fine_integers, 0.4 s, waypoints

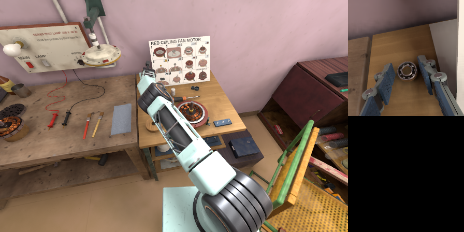R 869 305 25, 73 19 -65, 26 -97 0, 44. Base. Camera -4 132 669, 62 -2 -78, -4 -100 0
86923,30541,2538,-27387,-3591,-12542,4389,0,0,0

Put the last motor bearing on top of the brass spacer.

86905,30544,2512,-27380,-3605,-12550,2098,-5,6,-1
